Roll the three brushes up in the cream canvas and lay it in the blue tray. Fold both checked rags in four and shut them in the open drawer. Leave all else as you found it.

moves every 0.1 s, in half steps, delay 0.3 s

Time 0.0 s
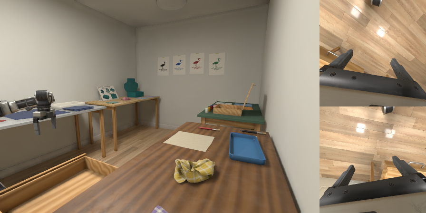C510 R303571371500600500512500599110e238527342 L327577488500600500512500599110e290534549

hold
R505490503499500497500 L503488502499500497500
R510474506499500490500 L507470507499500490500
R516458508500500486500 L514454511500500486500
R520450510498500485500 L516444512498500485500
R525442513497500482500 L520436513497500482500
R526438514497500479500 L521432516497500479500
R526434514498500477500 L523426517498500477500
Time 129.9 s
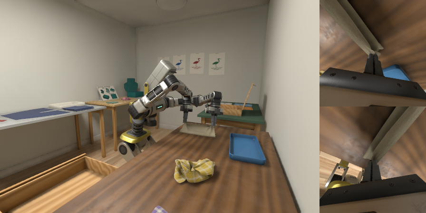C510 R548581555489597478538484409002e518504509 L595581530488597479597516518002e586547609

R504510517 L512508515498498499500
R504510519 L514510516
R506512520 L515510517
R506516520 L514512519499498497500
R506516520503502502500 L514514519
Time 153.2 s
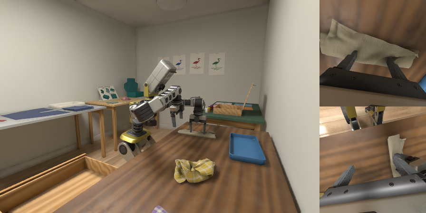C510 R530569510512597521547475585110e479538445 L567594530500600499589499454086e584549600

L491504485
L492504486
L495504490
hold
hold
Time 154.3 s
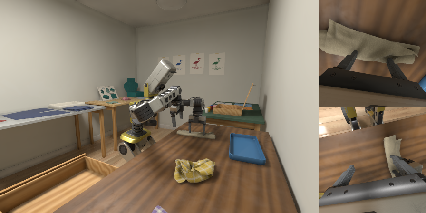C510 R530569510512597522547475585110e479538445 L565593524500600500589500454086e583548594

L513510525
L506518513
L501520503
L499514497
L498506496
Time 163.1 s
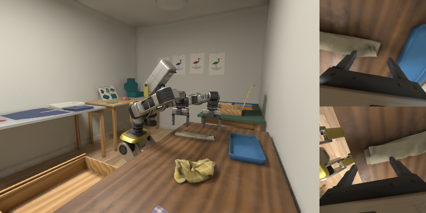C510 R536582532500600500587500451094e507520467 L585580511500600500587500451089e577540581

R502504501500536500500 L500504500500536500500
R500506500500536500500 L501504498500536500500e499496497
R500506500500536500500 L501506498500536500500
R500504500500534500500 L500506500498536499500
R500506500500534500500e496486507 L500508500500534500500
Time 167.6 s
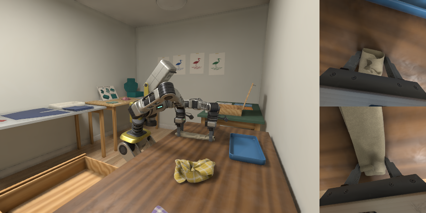C510 R537598533500600499459500409065e509514473 L586598510500600501459501409061e578550581

L500500500500500500493
R500500500500500500493
L500500500500500500493
R500500500500500500493
L500500500500500500493
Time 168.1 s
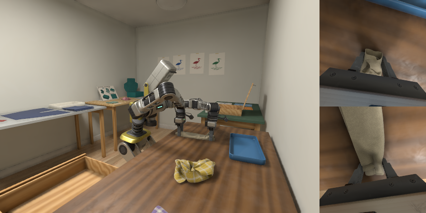C510 R537598533500600499459500409045e509514473 L586598510500600501459501409047e578550581

R500500500500500500493
L500500500500500500493
R500500500500500500493
L500500500500500500493
R500500500500500500493
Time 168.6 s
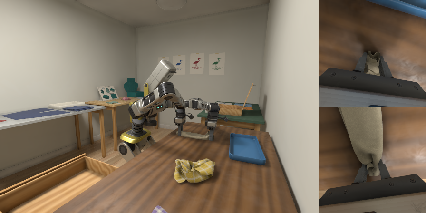C510 R537598533500600499459500409031e509514473 L586598510500600501459501409026e578550581

L500500500500500500493
R500500500500500500493
L500500500500500500495
R500500500500500500496
L500500500500500500497
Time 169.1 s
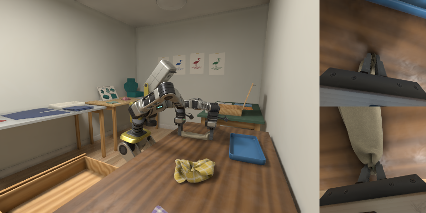C510 R537598533500600499459500409011e509514473 L586598510500600501459501409012e578550581

R500500500500500500497
hold
hold
L500500500500500500497
hold
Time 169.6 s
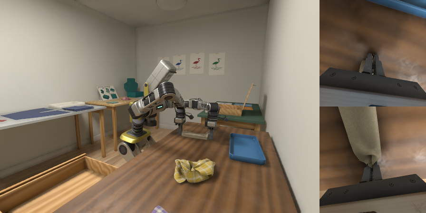C510 R537598533500600499459500409004e509514473 L586598510500600501459501409006e578550581

R500500500500500500504
hold
hold
L500500500500500500504
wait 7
R500490500 L500492500
R500480500500502500500 L500480500498500499500e501484506
R500474500 L500472500e501482503
R500472500 L499472502e500484504
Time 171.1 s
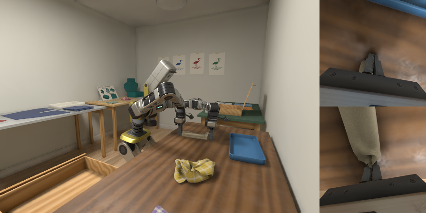C510 R537598533500600499459500409005e509514473 L586598510500600501459501409004e578550581

R501474498 L499474502e499484502
R503476499502500501500 L500478500
R500486500 L498486499
hold
hold
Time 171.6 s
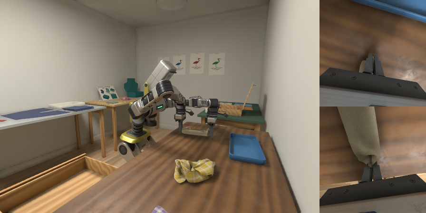C510 R537591533500600500458500409005e506512473 L586591510500600500459500409004e578546582

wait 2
R502490494498496499500 L505490503497496501500
R503480488499492497500 L508480505497492501500
R505476484499490497500 L511476505500490500500
R505478482498488499500 L512478503501488498500
R507482481498486499500 L514482504499486497500
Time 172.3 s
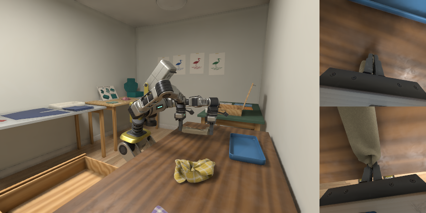C510 R537589532500600500459500409005e505511472 L586589511500600499460499408004e578545582

R507486478498484499500 L516486505497484498500
R510488473498482496500 L518488505497482498500
R513490468498480496500 L520488506498480496500
R515490465498478496500 L525490506498478496500
R520490461496476495500 L527492506498476496500
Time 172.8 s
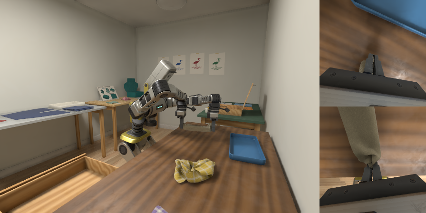C510 R539584527502600499471499404005e501511468 L590584512501600498472499404004e578542583

R524492458496474495500 L527492506498474496500
R526494455495472497500 L527492506496472495500
R528494452493470496500 L529492507493470496500
R532492449493470496500 L527494506493470496500
R535494449494470494500 L528494504494470494500
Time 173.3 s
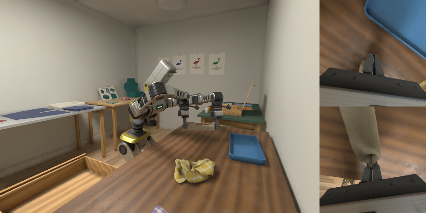C510 R543581517506600497493498400005e496514462 L597581513506600497493497400004e579541584

R537496450494470494500e490508489 L528494504494472494500
R538496451493472496500 L524496503493472496500
R540496452492472495500 L524498503493472496500
R540498452492472495500 L523500501493474496500
R541498455493474496500 L523498498492474497500e500494504
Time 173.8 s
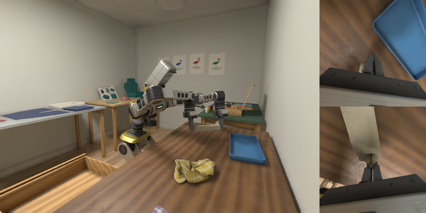C510 R552580503512599494521492403005e493518458 L605579514512599493521491403004e579540587

R541498457492476497500 L521498497492474497500
R542500456490476496500 L521500497493476496500
R545502455492474495500 L520502494493476496500
R547500456492474495500 L520500494490476496500
R548500457490476496500 L520500491490476496500
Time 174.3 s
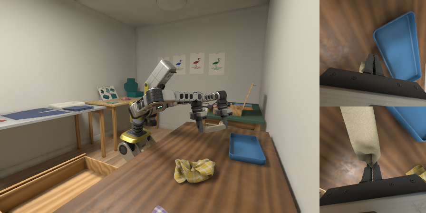C510 R564579490517598491545484412005e493521456 L611579514517598490545483412004e580539587

R551500457490476496500 L521500492490476496500
R552502455492476495500 L521502490490476496500
R553500458490476494500e520506510 L521502490490476496500
R552500459489478495500 L519502488490478496500
R551502461489478495500 L519502488490480496500
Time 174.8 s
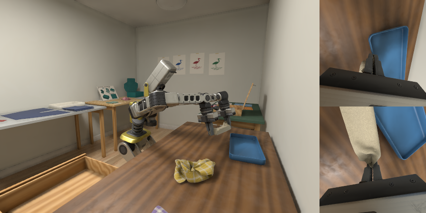C510 R577579477523597487563476427005e497525457 L617579513523596487563474427004e579540586

R550502463490480496500 L519502486492480495500
R548502466490482496500 L520502484490482496500
R545502470492484495500 L519502486490484496500
R542502472492486495500 L519502486490486496500
R539502473492488497500 L517502485493488496500
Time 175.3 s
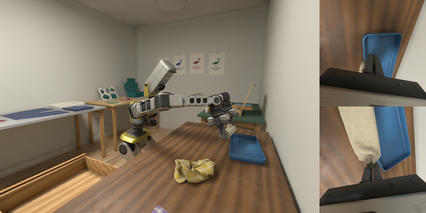C510 R591580466529594484576467444005e504528460 L622580509530594484576466444004e578541584

R538506474492490497500 L519504486493490496500
R535510475493492496500 L519510486495490497500
R533512478493492496500 L517512485495492497500
R529512480495492497500 L515514484495494497500
R524514484495494497500 L516514489495494497500
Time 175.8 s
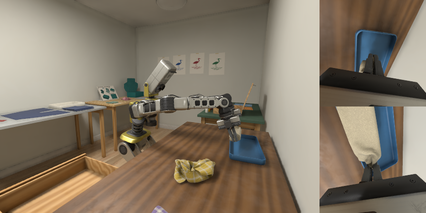C510 R603581457534592481581461457005e511532465 L627581505536591481581460457004e576542580

R517516487 L511516490
R511518493499500497500 L510518492498498499500
R508520495499500497500 L507522493498500499500
R505522496 L505522496
R501516498 L503514499499500497500
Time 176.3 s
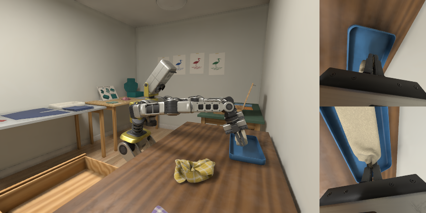C510 R610585452538590479583457464005e517537470 L632585501539590479582456464004e574544574

hold
R500498500 L499498502500500500500
hold
L500500500
R500500500
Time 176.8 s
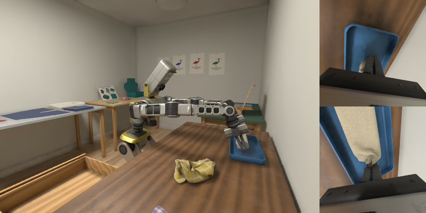C510 R611589452539590479582456464005e517540470 L633589500540589479582455464004e573547574

R500506500 L501506498
R503514499 L504514498
R504518498 L504518498
R504520498500498500500 L504520498499498502500
R503518499 L502518497
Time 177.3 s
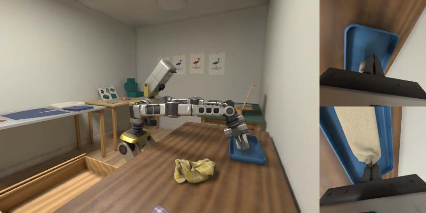C510 R611590451539590479582456464005e518540470 L633590500540589479582455464004e573547573

R503514499 L502514497
R501508498 L503508499
hold
R500500500
hold
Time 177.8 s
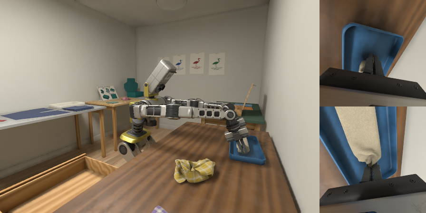C510 R612595451539590479582456464005e519543471 L634595500539589479582455465004e572549571

R499500502499500502523 L500500500502500501524
hold
R500500500500500500500
hold
hold
hold
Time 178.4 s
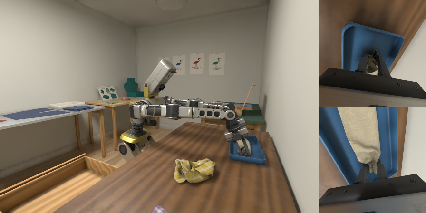C510 R612595451539590479583456465028e519543471 L634595499539590479583456465028e571549570

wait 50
R494490494 L499490509
R489480488 L499480516
R485472486 L499472523498502499500
R481468485 L497468524e527480543
R479464489502500501500 L496464526
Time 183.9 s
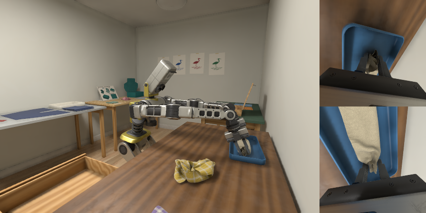C510 R611594450539590479583456465028e518542470 L634594500539590479583456465028e572549571

R478462491 L493462522502500504500
R480464494502500504500 L492464521
R482466495 L491466518502500504500
R482470498501500503500 L491470518
R484474499501500503500 L491474514501500503500
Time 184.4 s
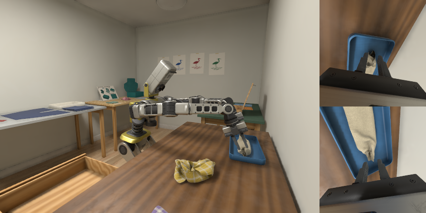C510 R606585447539590480583456464028e513537466 L633585507538590479582456464028e577544581

R491486499 L496484507
R499496502
hold
hold
R493492496500494504540 L496492502501496503540
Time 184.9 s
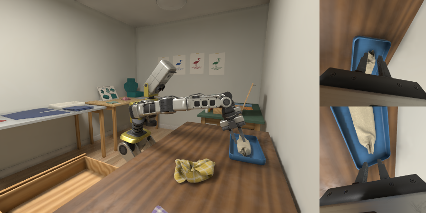C510 R602578447536591480584459464028e510533464 L631577511536591480584459464028e579541585

R487484494498486506540 L491482504500492504540
R484478492497482508540 L486476503500492504540
R479478489496482510540 L486476503500492504540
R477478488496480510533 L483474501498490506533
R473476487496478510500 L481472500498488506500
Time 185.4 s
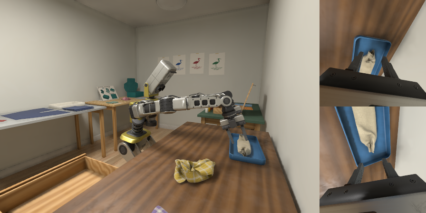C510 R601576446535592482586461468067e510533464 L630576511535592481585460466067e579540585

R469476485496476510500 L477472499498488506500
R467476484496474510500 L473472497500488507500
R464478482495474511500 L470474495499486509500
R460480481494472513500 L468476494497486508500
R458484480494472513500 L468480494497486508500
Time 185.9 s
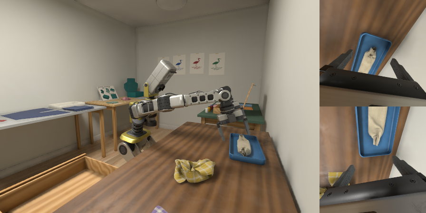C510 R594569443530594485594468488110e507530462 L625568511532593483590465475110e577536584

R456486479497472512500e475486487 L465484492499486509500
R453490477498472511500 L461486490499488509500
R451494476498470511500 L460486489498490511500
R448496474500470512500 L457488485498488511500
R445494475502470511500 L454490480500488512500
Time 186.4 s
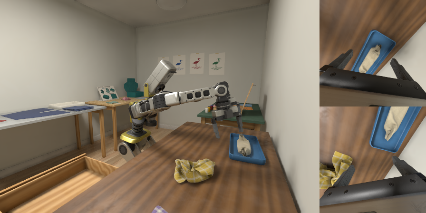C510 R582564437523597488597479515110e501527459 L616562510526595486595472488110e575532581

R442494472501470510500 L447492476500490512500
R442496472501470510500 L446492473498490511500e484490480
R441496474501470510500 L446492470498490511500e481490478
R439496473501470510500 L445492467498490511500e478492474
R437498472501472510500 L443494466498490511500
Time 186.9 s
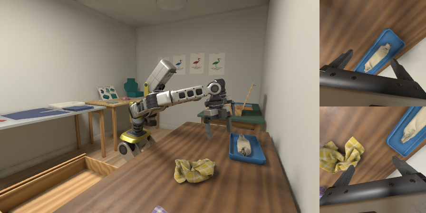C510 R567562430516599494590488543110e491526453 L603559505518598487598482499110e572530577

R438498470501474510500 L444496465499492509500
R440498471502474508500 L444498465499492509500
R442498472502476508500 L444496465497492508500
R445500475500478507500 L448496467497492508500
R448500477500480507500 L452498467497492508500
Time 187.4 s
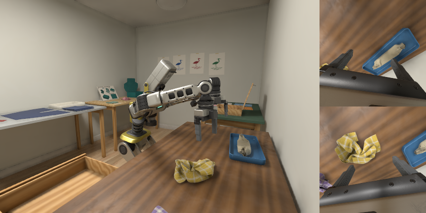C510 R550562423508600498575496566110e481527449 L587557496510599487599491509110e566528569

R452500479500482507500 L457500470498494506500
R460500481498484506500 L462500474498496506500
R477500488 L476500485
R493500496502498501500
hold
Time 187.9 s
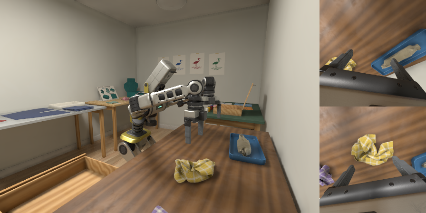C510 R535561416501600500559499580110e472529446 L573557487504599486599499516110e558528561

hold
R506510509500508500493 L504498509501496503500
R512520515500518500500 L505498522501492506500
R516526520500524500493 L508498529501490510500
R518530523500526500500 L508498531501488510500
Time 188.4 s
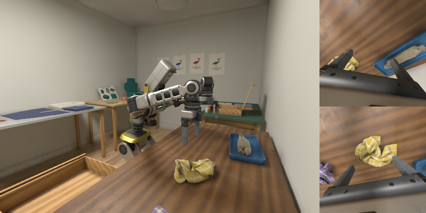C510 R532561415500600500556500583110e471529446 L570557485502599485599500517110e556528560

R520534525500528500493 L508498536502488511500
R522536526500530500500 L509498539501486513500e532502535
R522538528500532500493e504504500 L510496540501486513500
R523538531500534500500 L510496540501486513500
R524536529500534500493 L510496540500486514500
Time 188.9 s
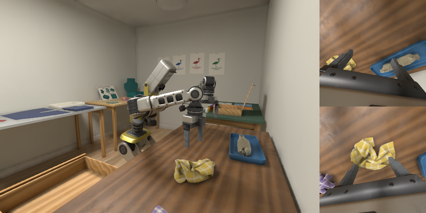C510 R537569420500600500573500568089e471531445 L572556493496599486596508527110e564530566

R522540528500534500500 L510496540500486514500e527504539
R522538528500532500493 L509498539501486513500e524496541
R521536527500532500500 L507496538502486511500e520498539
R522534526500530500493 L508496536502486511500e518498540
R520532525501526498500 L508498531501488510500e515496536
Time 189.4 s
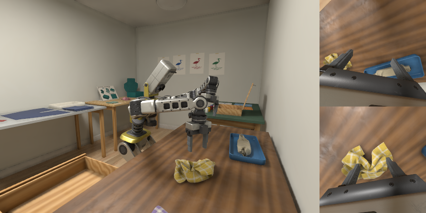C510 R543579428499600500591501542075e474533445 L575555504485598486589520540110e572531577

R516526520501524498493 L508498529501490510500e513498532
R514522516500520500500 L507498523502492508500
R508512510500510500493 L503498514
hold
R498500499500500500493
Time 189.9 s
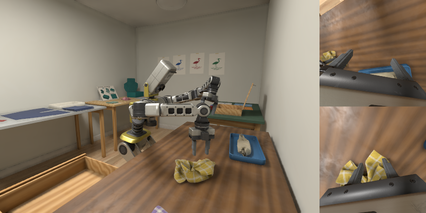C510 R549589435500600500599500515054e477536445 L577554513477596484581528551110e577530587

R500500500
R500500500500500500493
hold
R500500500500500500493
hold
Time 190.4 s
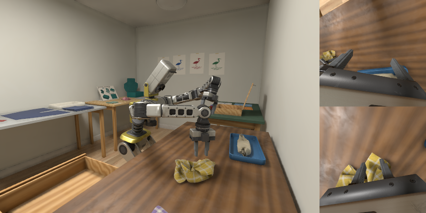C510 R550590436500600500599500511040e478536445 L578554515476596485580529553110e578530588

hold
R500506500
R500516500
R501526498
R501530498
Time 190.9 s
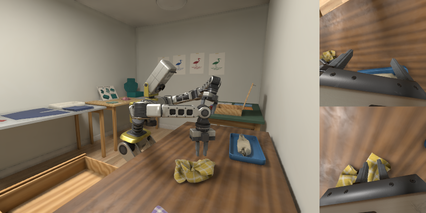C510 R550590436500600500599500511026e478536445 L578554515476596485580529552110e578530588

R501528498
R501524498
R500516500
R500506500
R500504500500500500497
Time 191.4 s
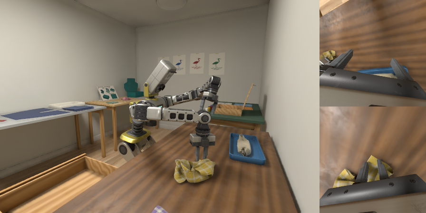C510 R550597436499600500599501511026e479538445 L578554515476596485580529552110e578530588

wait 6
R500506500
hold
R500506500500500500500
hold
hold
R500506500500500500490
R500506500500500500490
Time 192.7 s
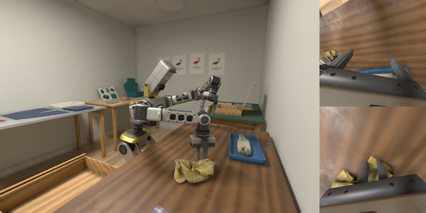C510 R550598436500600500599500511023e479539445 L578554515476596485580529552110e578530588

R497506501500500500493
R497506501500500500493
hold
R500508500502500501495
R500506500
hold
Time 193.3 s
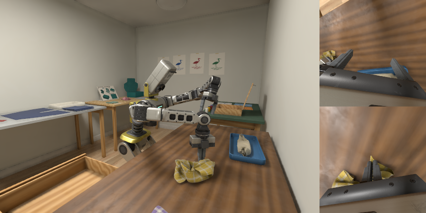C510 R550598436501600499599499511004e478539445 L578554515476596485580529552110e578530588

hold
hold
hold
R498508499
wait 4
R498490503
R497474508
R499464509
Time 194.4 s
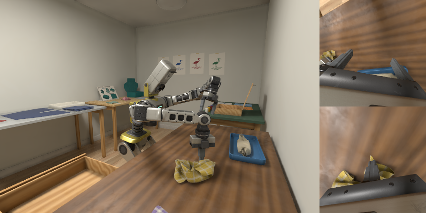C510 R550598436501600500599500511000e478539445 L578554515476596485580529552110e578530588

R499464509
R500478504499500502500
hold
R500500500
hold
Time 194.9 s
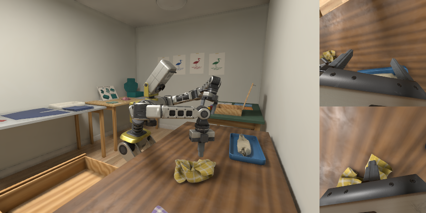C510 R550591438500600500599500511000e478537445 L578554515476596485580529552110e578530588

R500502500500500500540
R502508494501496498500
R504516486501490498500
R504522486502490501500
R504526490500494500500
R502526494500496500500
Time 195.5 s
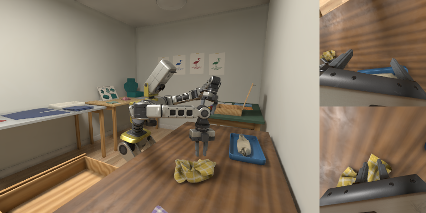C510 R550592437500600500599500512040e478537445 L578554515476596485580529552110e578530588

R499524494500496500500
hold
R500504500
hold
hold
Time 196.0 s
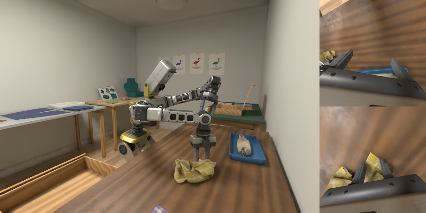C510 R550598435500600500598500518040e479540445 L578554515476596485580529552110e578530588

hold
R500504500
R500506500
hold
hold
R500508500
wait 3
R500508500500500500493
hold
hold
R500506500502500501493
hold
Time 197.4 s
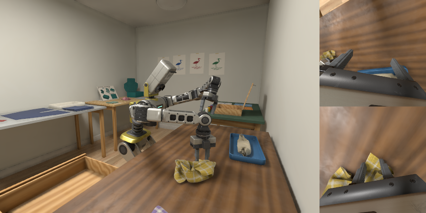C510 R550598435500600500598500518033e479540445 L578554515476596485580529552110e578530588

R498508499500500500493
hold
R498506499500500500493
hold
R500506500502500501495
